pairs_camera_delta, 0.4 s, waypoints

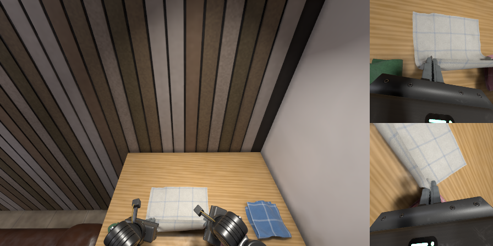R 85 394 647, -22 42 88, 34 -81 47, 2. L -133 394 646, 20 31 93, 97 10 -24, 2. Base. Head 0 38. Camera 1610, 0 -79 -62

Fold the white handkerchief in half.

R: position x=+3 y=-45 z=+24 rotation rx=+1.3 ry=+2.2 rz=-3.5 grip=-1 | L: position x=+6 y=-47 z=+27 rotation rx=+1.3 ry=-2.3 rz=-2.4 grip=-2 | base forward=+0 left=+0 turn_left=+0.0
